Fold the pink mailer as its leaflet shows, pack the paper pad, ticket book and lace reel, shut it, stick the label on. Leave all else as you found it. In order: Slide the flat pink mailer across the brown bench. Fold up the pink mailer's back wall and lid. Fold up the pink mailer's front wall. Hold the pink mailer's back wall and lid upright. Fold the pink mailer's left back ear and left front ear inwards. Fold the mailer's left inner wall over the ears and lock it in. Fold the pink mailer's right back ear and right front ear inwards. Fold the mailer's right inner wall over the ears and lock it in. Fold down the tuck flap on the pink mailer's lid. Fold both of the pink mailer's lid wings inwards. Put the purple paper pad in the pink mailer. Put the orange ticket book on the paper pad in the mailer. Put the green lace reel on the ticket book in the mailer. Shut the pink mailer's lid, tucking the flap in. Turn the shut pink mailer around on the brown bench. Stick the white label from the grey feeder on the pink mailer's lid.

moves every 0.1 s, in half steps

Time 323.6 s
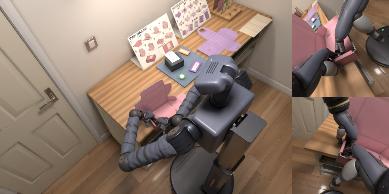C555 R490836415473594478444503582096t515487623i518607623m505606625r490607621l472603603e562790471 L473837429492599492427489432005t513450622i521432625m504428624r487427621l473426609e449777341

Ri509496502m498500500r495498501 Lt500501500i500499500m500499500r500499500l500499500
R495522497i509495502 Lt500502500i500498500m500497500r500498500l500497500
Rr494498502 L503506502t501502499i500496500m500496500r500496500l500496500
Ri510495502 Lt501502499i500494500m500495500r500495500l500495500
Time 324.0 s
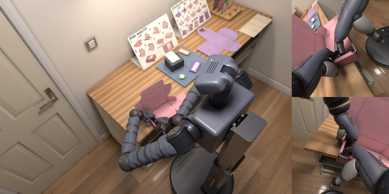C555 R490836415472594478443503582096t515487623i518607623m504606625r490607621l472603603e563790471 L473837429492599492427489432011t512455623i521431624m504426624r487425621l473424609e449778341

Rr493498502 Lt502517501i500490501m500495501r500496500l500496500
Ri511494502 Lt503524501i500489501m500495501r500499500l500499500
Lt503519501i501489501m500495501r500503500l500503500
Ri512494502r492498501 Lt501508500i501490501m500495501r500505500l500506500
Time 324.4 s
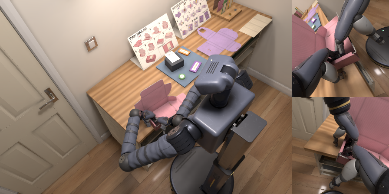C555 R490836415472594478443502582096t515487623i518607623m504606625r490607622l472603603e562790471 L474837429492599492427489432038t515476624i520424625m504421625r487422621l473422609e449778341

Li501491501r500507500l500506500
Ri512493503m499501501r491498501 Li501491501m499496501
Ri513493503r490498501
Ri513492502
